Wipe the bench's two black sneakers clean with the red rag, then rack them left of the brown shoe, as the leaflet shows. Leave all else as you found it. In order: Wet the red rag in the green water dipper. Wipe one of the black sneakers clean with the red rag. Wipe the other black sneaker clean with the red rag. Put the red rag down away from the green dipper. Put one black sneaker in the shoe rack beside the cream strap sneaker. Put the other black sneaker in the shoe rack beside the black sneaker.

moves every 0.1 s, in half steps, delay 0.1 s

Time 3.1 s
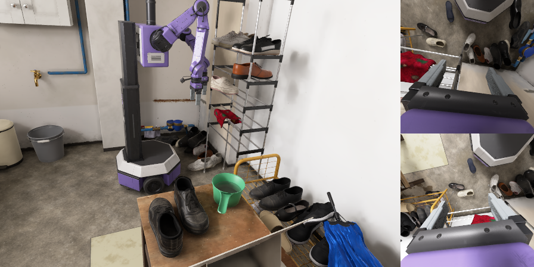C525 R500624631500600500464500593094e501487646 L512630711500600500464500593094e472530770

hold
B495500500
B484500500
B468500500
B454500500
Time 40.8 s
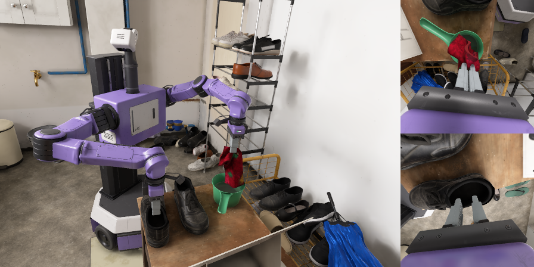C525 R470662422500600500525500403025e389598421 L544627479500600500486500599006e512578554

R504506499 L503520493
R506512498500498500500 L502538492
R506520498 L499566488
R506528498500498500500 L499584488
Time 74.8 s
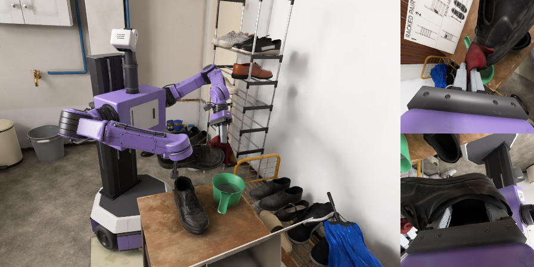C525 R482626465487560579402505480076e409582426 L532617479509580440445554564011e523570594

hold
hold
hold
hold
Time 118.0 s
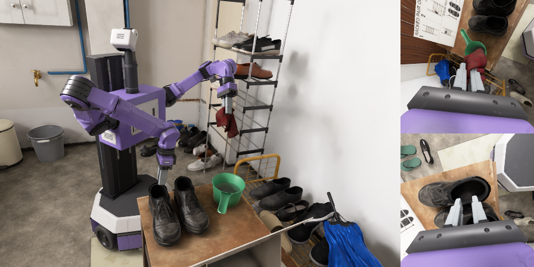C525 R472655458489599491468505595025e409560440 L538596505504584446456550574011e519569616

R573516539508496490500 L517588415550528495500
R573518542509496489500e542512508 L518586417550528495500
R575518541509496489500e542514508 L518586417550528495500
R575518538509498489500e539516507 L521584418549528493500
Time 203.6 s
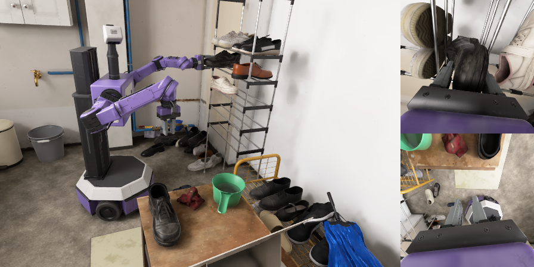C525 R473621502501600501416502445025e398601483 L529565683589496545504600501061e428581724

L550512519500500500500
L528516509
R499500498 L511512502
L502510499
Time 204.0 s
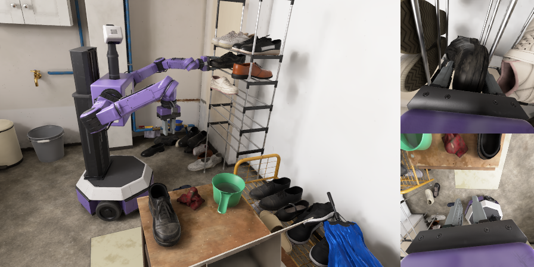C525 R473621502501600501416502445025e398601483 L538568687589498545503600500061e431583722

hold
L500498500502500499500
hold
hold
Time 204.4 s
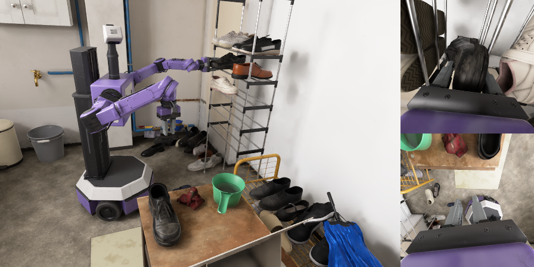C525 R473621502501600501416502445025e398601483 L538569687589497545503600501061e431584722

L497502499
L497506499500500500533
L497510499
L500512500
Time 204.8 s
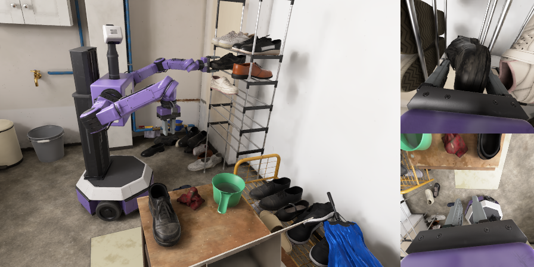C525 R473621502501600501416502445025e398601483 L538569686589497545503600501093e431584722

hold
L501504502
L502500503500506500500
L506500505499510503500
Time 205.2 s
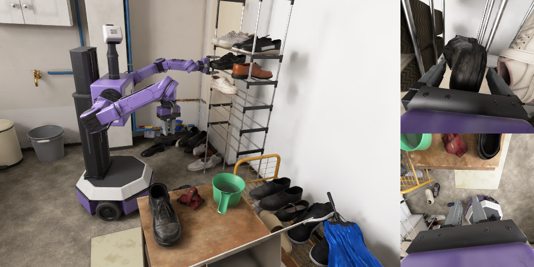C525 R473621502501600501416502445025e398601483 L538571686589498545502600501094e431584722

L514500510498514504500
L521502512498516504500
L526500513
L529502514
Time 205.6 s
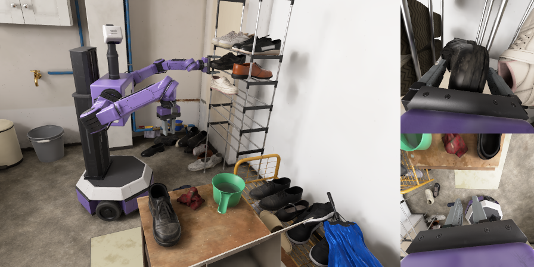C525 R472621502501600501416502445025e398601483 L541571688593500537500600500094e430586724

L532500514
L534502513
L529502514
L523500508
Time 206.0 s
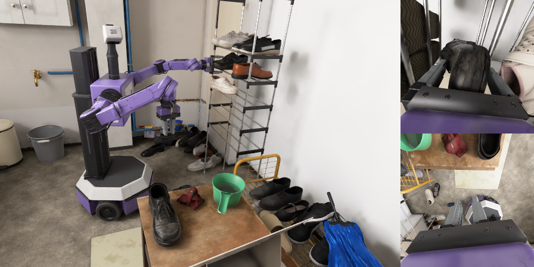C525 R472621502502600501416502445025e398601483 L546571690593500536500600500094e431587724

hold
L506500501
hold
hold
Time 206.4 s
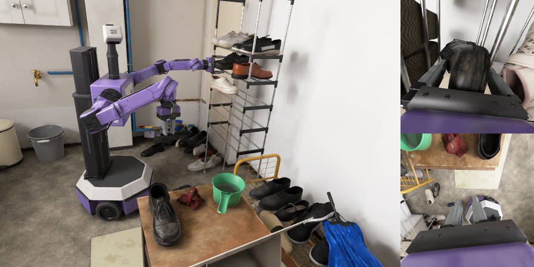C525 R472621502502600501416502445025e398601483 L548571691593500536500600500094e432588722

R498506494498508501500 L484500494
R498512487498516501500 L464500486e487504516
R497520475500528500500 L434498475
R496526469500536500500 L414498467
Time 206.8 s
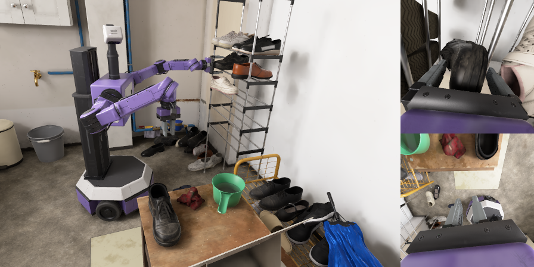C525 R472622500501600500413501450025e397602483 L544571690593500536500600500094e431588723

R495532462500542500500 L402498464
R495532462500544500500 L399500460
R494532460500546500500 L399500460501502502500
R494532460500546500500 L400504455502504503500
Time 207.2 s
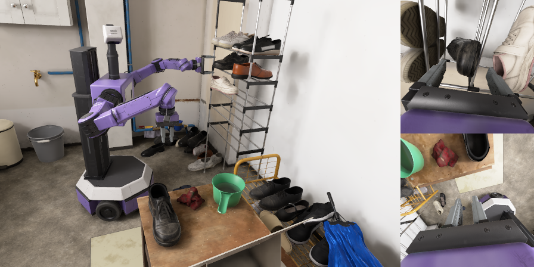C525 R472627494501600501404501473025e395606483 L527571683593499536501600500094e426586728

R494536456500550500500 L406512446503516508500
R494540453500552500500 L414520433502530510500e469510529
R494540453498554501500e484518499 L432530426506544515500
R495538455498552501500 L444534422507554517500
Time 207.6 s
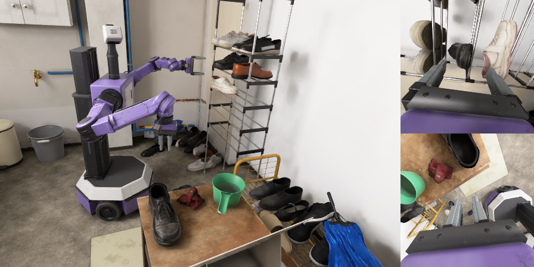C525 R471634486501600501400501504025e393611482 L511573673597503524497600502094e420584732

R495536457498550501500 L454536423508558519500
R495536457500548500500 L455538421508560519500
R495536457500548500500 L455538421509560520500
R494536456500548500500 L453540421509562520500e473532521
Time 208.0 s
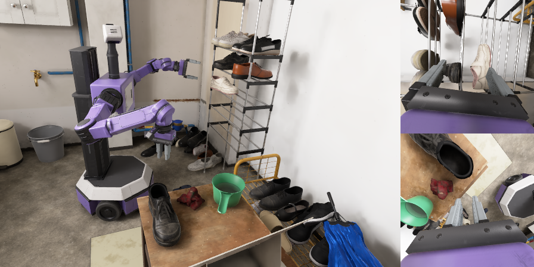C525 R470640478501600500406501534025e391614482 L503579660599513492488599510094e414589738

R495536457500550500500 L451538422506562520500
R495536457500550500500 L448540422506562520500
R495534457500548500500 L448538422506562520500
R495536457500548500500 L446538423508562519500
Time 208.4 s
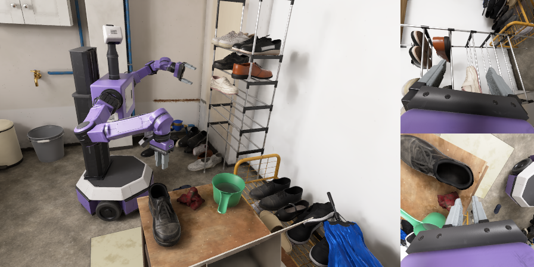C525 R469647471501600500421500561025e389617482 L494587646587526458481596520094e410594741

R495536457498548501500 L446536426506562520500
R495536457498548501500 L444536427506562520500
R495534457498548501500 L443536428506562520500
R495534457500548500500 L444536429508560519500
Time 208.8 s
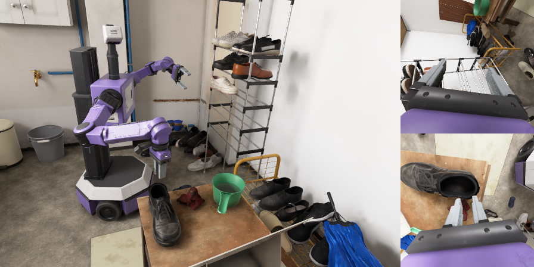C525 R468653463500600500442500581025e389618483 L485593633563538432479592532094e410595742

R497528463500540500500 L452528441506552515500
R498522472500530500500 L463522453504542512500
R497512485500518500500 L476512473
L489506488501512504500
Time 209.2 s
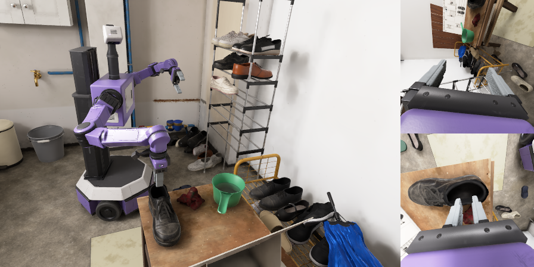C525 R467658457500600500462499593025e389617483 L477598623537545419482589541094e416596739

hold
hold
hold
hold
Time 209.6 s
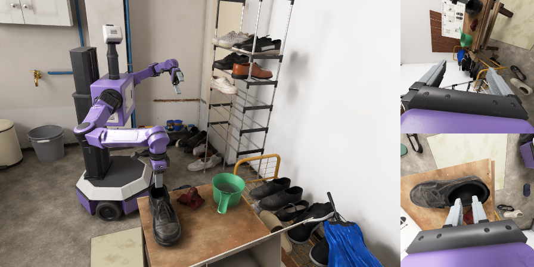C525 R467658457500600500464500593025e389618483 L476598623534545418482589542094e417596738

hold
R502512496
R504524492500502500500
R502540492
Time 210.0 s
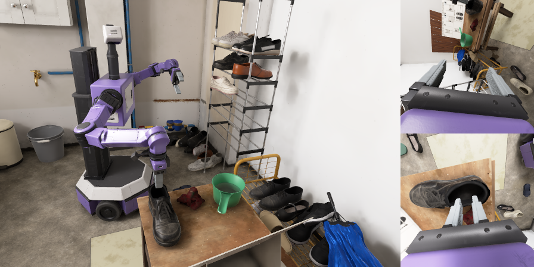C525 R467659456500600500464500593025e389618483 L476598623534545418482589542094e417596738

R501546494
R499552498499502498500
R500552500
R500560500
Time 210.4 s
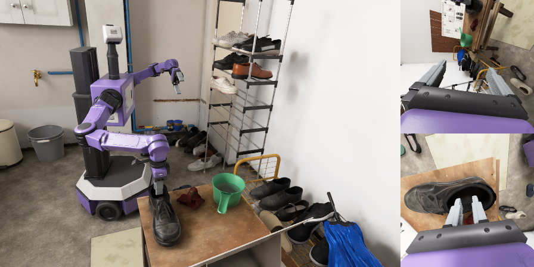C525 R467668455500600500465500594025e389618483 L476598623534545418482589542094e417596738

R500566500
R500564500
R500550500500500500540
R500528500500500500540
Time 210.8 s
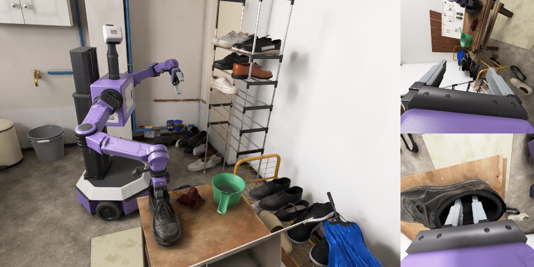C525 R467679455500600500466500594025e388619483 L476598623534545418482589542094e417596738

R500512500500500500540
R500502500500500500530
hold
hold
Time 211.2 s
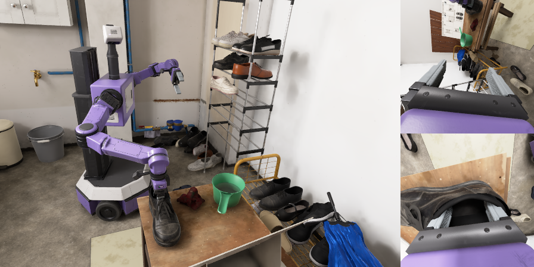C525 R468681455500600500465500594075e388619483 L476598623534545418482589542094e417596738

hold
hold
hold
hold
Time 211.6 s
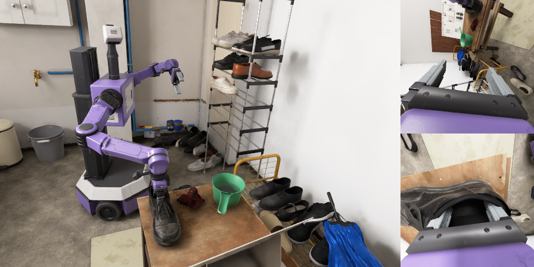C525 R468681455500600500465500594075e388619483 L476598623534545418482589542094e417596738

hold
hold
hold
hold
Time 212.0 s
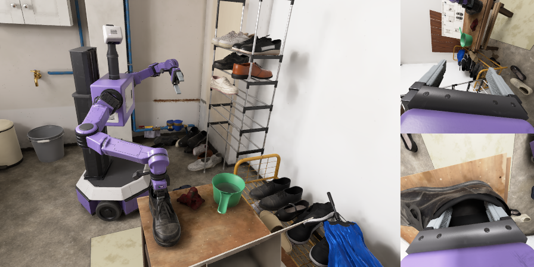C525 R468681455500600500465500594075e388619483 L476598623534545418482589542094e417596738

hold
hold
hold
hold
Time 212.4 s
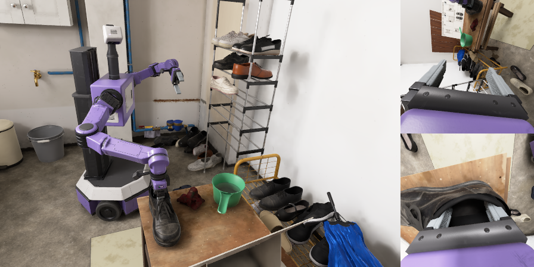C525 R468681455500600500465500594075e388619483 L476598623534545418482589542094e417596738

hold
hold
hold
hold
